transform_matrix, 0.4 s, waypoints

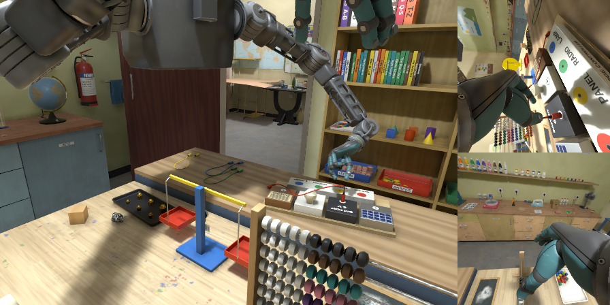R 616 -205 566, 10 44 -89, 98 -19 1, 96, tips 15 -12 123, 21 106 124, 4 106 125, -13 107 122. L 377 400 123, 47 -56 -68, 76 65 0, 13, tips 15 -27 125, 15 -66 126, 7 -44 74, -10 -40 66. Base. Camera 801 -549 539, -69 64 -33, 68 74 2
right matrix: 0.163 0.982 0.098 0.616 0.879 -0.190 0.437 -0.205 0.448 0.015 -0.894 0.566; gripper: 0.096; thumb: 0.015 -0.012 0.123; index: 0.021 0.106 0.124; middle: 0.004 0.106 0.125; ring: -0.013 0.107 0.122
left matrix: -0.441 0.762 0.474 0.377 0.518 0.648 -0.559 0.400 -0.733 -0.001 -0.680 0.123; gripper: 0.013; thumb: 0.015 -0.027 0.125; index: 0.015 -0.066 0.126; middle: 0.007 -0.044 0.074; ring: -0.010 -0.040 0.066
base: 0.000 0.000 0.000

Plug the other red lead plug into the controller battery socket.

right matrix: 0.164 0.982 0.098 0.616 0.879 -0.190 0.436 -0.205 0.447 0.015 -0.894 0.565
left matrix: -0.799 0.475 0.368 0.226 0.378 0.873 -0.308 0.437 -0.467 -0.107 -0.878 0.178; thumb: 0.014 -0.027 0.125; middle: 0.006 -0.044 0.074
